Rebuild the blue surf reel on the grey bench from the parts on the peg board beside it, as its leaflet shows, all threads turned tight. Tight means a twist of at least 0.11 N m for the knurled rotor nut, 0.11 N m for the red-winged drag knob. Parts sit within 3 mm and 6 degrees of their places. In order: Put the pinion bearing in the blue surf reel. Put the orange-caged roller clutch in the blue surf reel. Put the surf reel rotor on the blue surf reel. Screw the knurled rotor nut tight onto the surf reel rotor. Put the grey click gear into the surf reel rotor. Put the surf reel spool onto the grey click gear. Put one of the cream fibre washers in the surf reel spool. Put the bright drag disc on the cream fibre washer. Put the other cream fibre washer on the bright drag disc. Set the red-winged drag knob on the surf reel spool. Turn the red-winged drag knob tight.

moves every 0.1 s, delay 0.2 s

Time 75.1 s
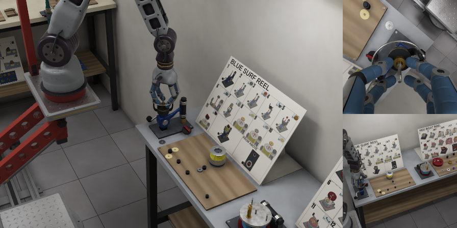C535 R498748621500600500409500541020t519482647i518517647m482513647r482487647e453602626

R500500500m500495500r500505500
R500500500500501500500m500495500r500505500
R501500499500507500500t500506498i500492497m500493497r500507497
R503500499500518500500t500516493i500478490m500480488r500520488
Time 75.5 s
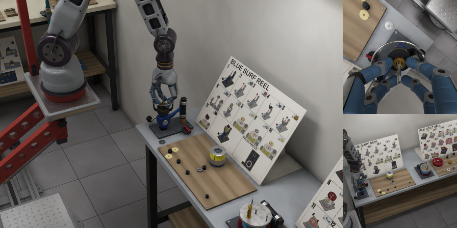C535 R498748621500600500409500542020t519482647i518518647m482508647r482492647e453602626

R504500497500533500500t500524489i500467483m500470480r500530480
R505500495500547500500t500523489i500468483m500471480r500529480
R505500494500555500500t500524488i500467481m500470479r500530479
R505500493500558500500t500525487i500465480m500468478r500532478
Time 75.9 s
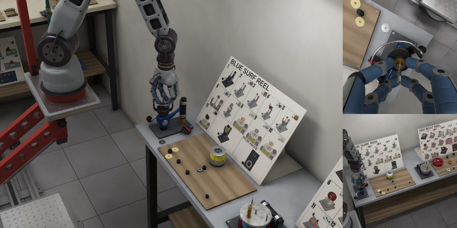C535 R499748620500600500427500569015t519484646i518515646m482505645r482495645e454603625

R503500492500559500500
R501500491500559500500
R500499491500559500500
R498500492500559500500
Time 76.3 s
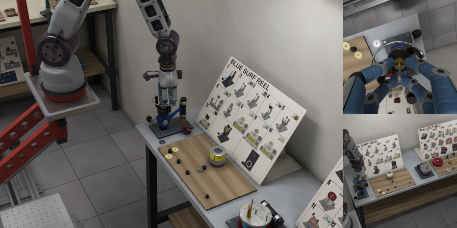C535 R500748617500600500499500600015t519484646i518515646m482505645r482495645e454603623

R496500492500559500500
R495500493500559500500
R494500494500559501500
R493499496500559501500
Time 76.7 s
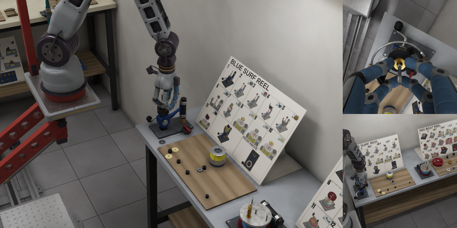C535 R499748614500600500573499569015t519485646i518516646m482505645r482495645e454603622

R492499498499559500500
R491500499499559500500
R491500501500559500500
R492500502500559500500
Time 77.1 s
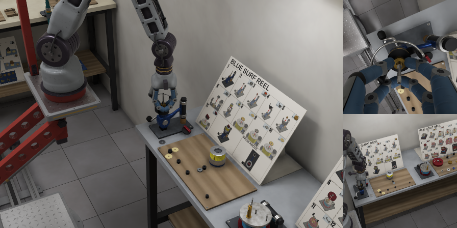C535 R496748613500600500600500493015t519484646i518515646m482505645r482495645e452602621

R493500504500559500500
R494500506500559500500
R495500507500559500500
R496500507500559500500
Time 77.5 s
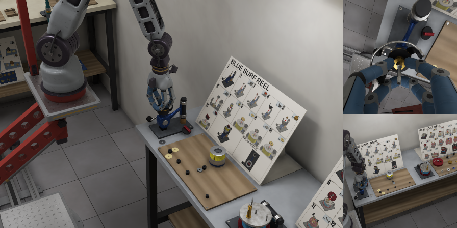C535 R493748614500600500571500429015t519484646i518515646m482505645r482495645e451602622

R498500508500559501500
R500500508500559501500
R501500508500559500500
R503500508500559500500
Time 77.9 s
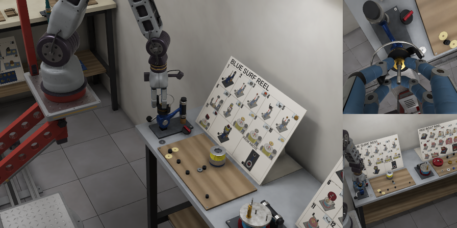C535 R492748618500600500486500401015t519484646i518515646m482505645r482495645e451601624

R504500507500560500500
R506500506500560501500
R506500504500552500500
R505500502500539500500
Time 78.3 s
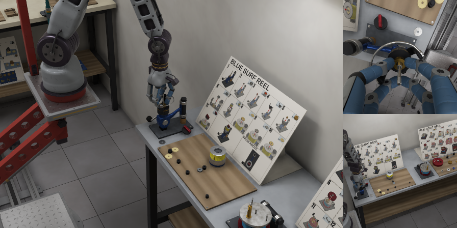C535 R493748620500600500424501435015t519484646i518515646m482505645r482495645e451601625

R503500501500523500500
R501500501500511501500
R500500501500503500500
hold
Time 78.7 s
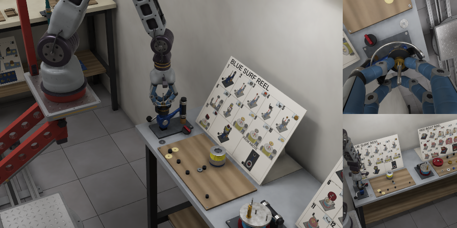C535 R496748621500600500401500488015t519484646i518515646m482505645r482495645e452602626

hold
R500499501t500519491i500472486m500475484r500525484
R499498501500499500500t500507498i500490497m500491496r500509496
R499497501t500499500i500500501m500500501r500500501
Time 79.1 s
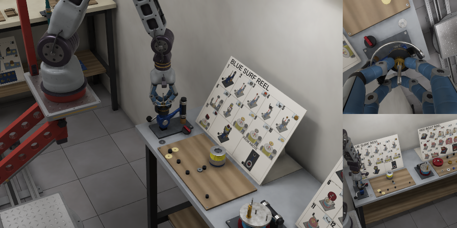C535 R496748621500600500401500489015t519484646i518515646m482505645r482495645e452602626

R500497500i500500499m500501500r500499500
R500497500500499500500t500500499i500500499
Rt500500499i500500499m500500499r500500499
R500499500500499500500t500498499i500502499m500502499r500498499
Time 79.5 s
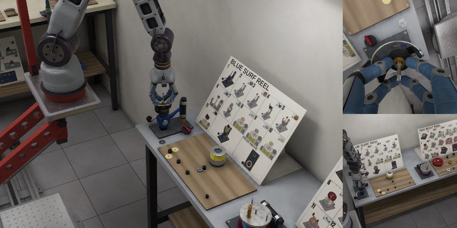C535 R496747621500600500401500488019t519482646i518517646m482507646r482493646e451601626

R500501500t500495500i500505500m500506500r500494500
R500501500500499500500m500511501r500489501
R499500500500497500500i500503501m500511501r500489501
R498500500500487500500i500500501
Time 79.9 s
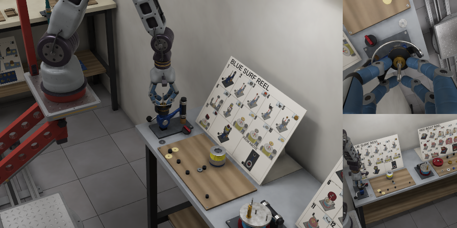C535 R495747621500600500401500487027t519478646i518521646m482513646r482488646e451601626

R496500499500475500500t499500501i500500501
R495500497500460500500t499499501m500501500r500499500
R494500496500449500500t500504499i500493498m500494498r500506498
R494500494500443500500t500501500i500499500m500501500r500499500
